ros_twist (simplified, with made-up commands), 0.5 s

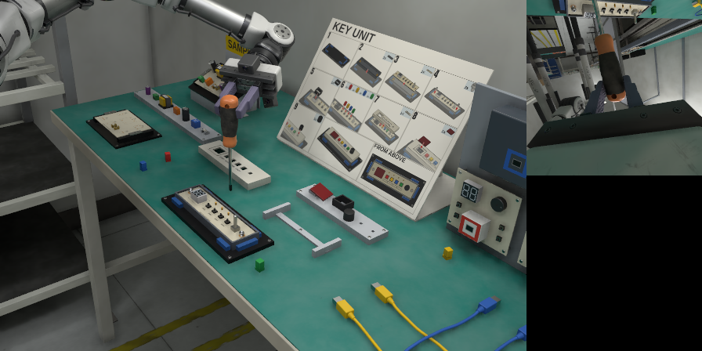R 649 -101 179, -82 -48 -30, 51 -86 -1, 32. Base. Camera 101 -936 602, 52 70 -49, 81 -59 2

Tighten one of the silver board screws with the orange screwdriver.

twist: {linear: {x: -0.001, y: 0.000, z: -0.002}, angular: {x: 0.38, y: -0.68, z: 0.00}}
gripper: {position: 0.031}
cmd_vel: {linear: {x: 0.000, y: 0.000}, angular: {z: 0.000}}
